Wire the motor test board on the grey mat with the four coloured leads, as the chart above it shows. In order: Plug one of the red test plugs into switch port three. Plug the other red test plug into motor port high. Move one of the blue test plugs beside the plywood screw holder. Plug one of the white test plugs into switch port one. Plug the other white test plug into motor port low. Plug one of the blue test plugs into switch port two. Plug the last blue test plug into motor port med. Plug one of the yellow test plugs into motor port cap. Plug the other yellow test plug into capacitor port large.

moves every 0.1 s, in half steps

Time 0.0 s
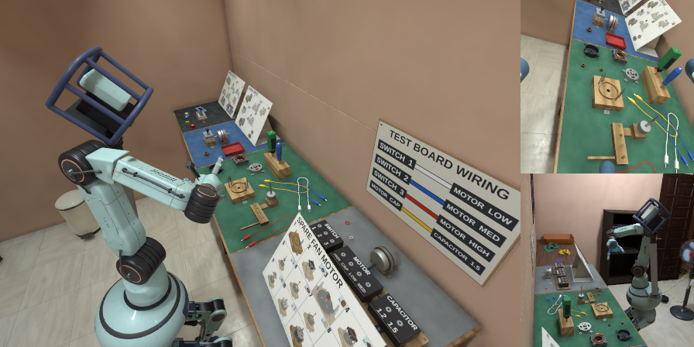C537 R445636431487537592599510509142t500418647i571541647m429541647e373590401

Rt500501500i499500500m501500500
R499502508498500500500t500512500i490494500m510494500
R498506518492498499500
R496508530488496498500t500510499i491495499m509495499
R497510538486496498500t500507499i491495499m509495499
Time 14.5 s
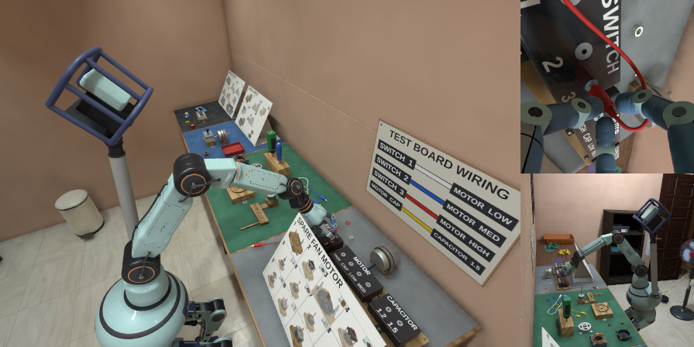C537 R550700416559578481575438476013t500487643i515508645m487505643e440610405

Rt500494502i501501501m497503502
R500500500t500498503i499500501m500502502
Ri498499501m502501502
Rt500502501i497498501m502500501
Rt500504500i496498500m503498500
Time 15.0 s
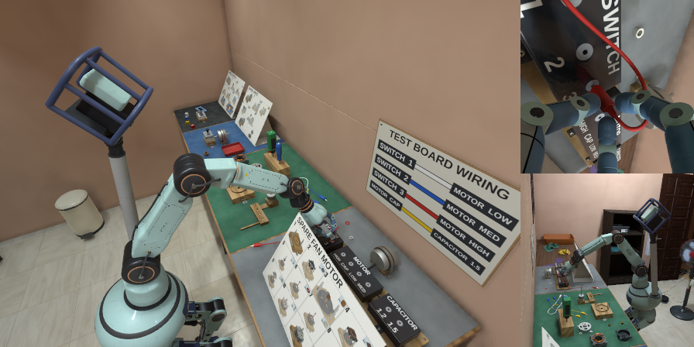C537 R550700417557580482576440476016t500484646i514508647m487508647e440611404

Rt500504500i496497500m504498500
Rt500503499i496497498m504497498
Rt500501500i498499500m502499500
Rt500503499i495497498m505497498
Rt500508496i489494494m510494494
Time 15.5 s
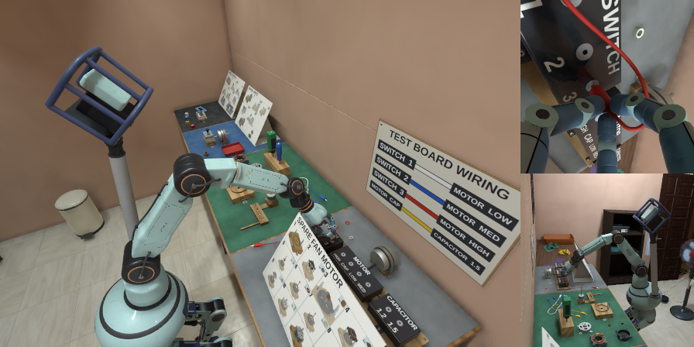C537 R550700417557580482576440476006t500489646i510505646m490505646e440611404

Rt500512494i484492490m515492490
R500502500t500510495i486493491m514493491
R498508500i488494492m512495493
R496516501t500501500i493497497m506498498
R498524502t500499501i495498498m504499499
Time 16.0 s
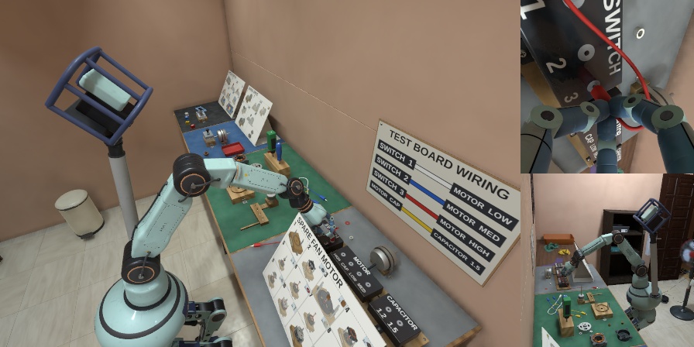C537 R549701417558580482576439476000t500494644i508505645m492504645e440610405

R500530500m504498498
R500532500
R502530498m506495497
R504520497
R506506497m507494497
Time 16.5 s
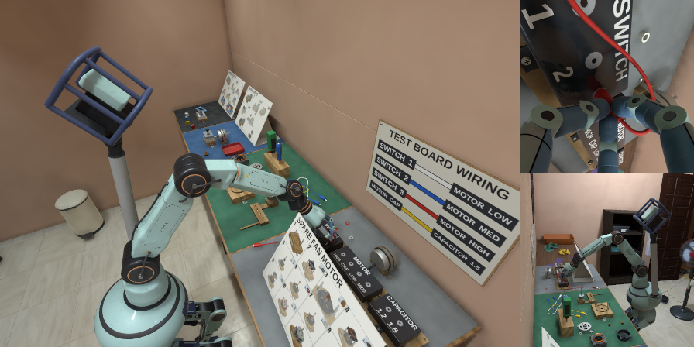C537 R549703417558579482575439476004t500493644i509507646m490506646e441611405

R504498499
R504498499t500501499i493496497
R502498498t500503498i492497496m508498496
Rt500502499i494499497m506499497
hold
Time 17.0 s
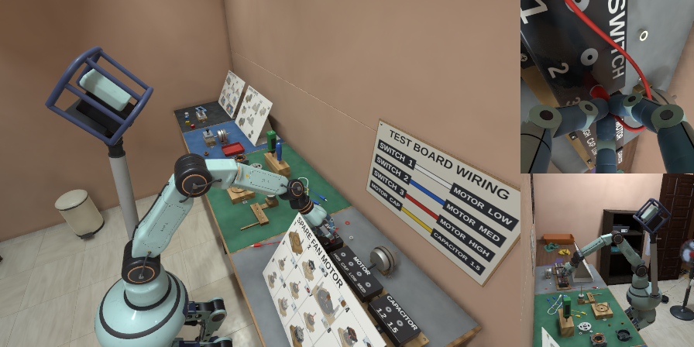C537 R550702417557580482576440476002t500492645i510504646m491504646e441611405

hold
Rt500501500i496500499m503499499
Rt500500499i499500500m501500500
Rt500498500i502501500m498501500
Rt500496500i504502500m496502500
Rt500492501i506504500m494504500
Rt500492502i506505501m494504501
Ri504504501m496504501
Rt500497501
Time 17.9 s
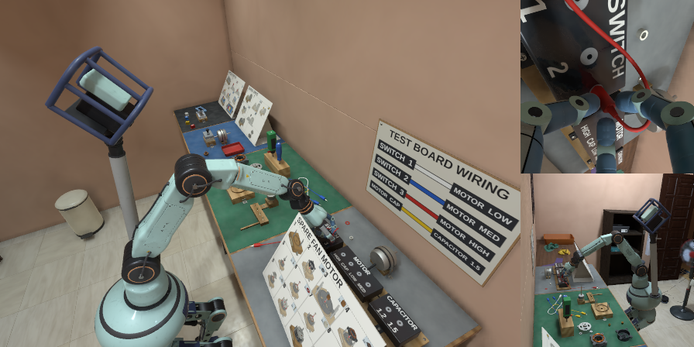C537 R550702417557580482576440476019t500483646i516508646m484508646e441611405

R500498500t500494500i504503500m496503500
R498492502t500495500
R496482501m497502500
R492474503
R487464504
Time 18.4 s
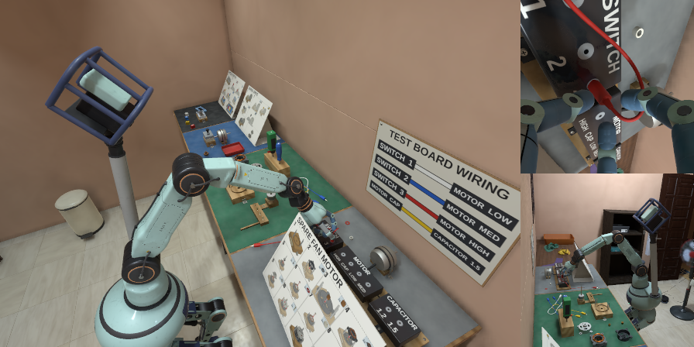C537 R549699417557580482576440476029t500478646i520511646m481511646e439610404

R483454506
R472448510491500507500
R455446516475502519500
R441450522462502529500
R428454525459502537500
